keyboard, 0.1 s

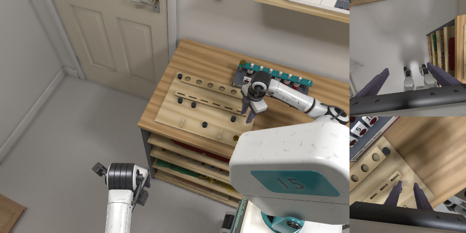R 320 1107 659, 0 100 1, 35 1 -94, 40. L -116 866 207, 0 100 0, 38 0 93, 128. Base. Camera 1172, 0 86 51, 100 0 0

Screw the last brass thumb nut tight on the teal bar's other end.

R> a9 f3 s17 q4
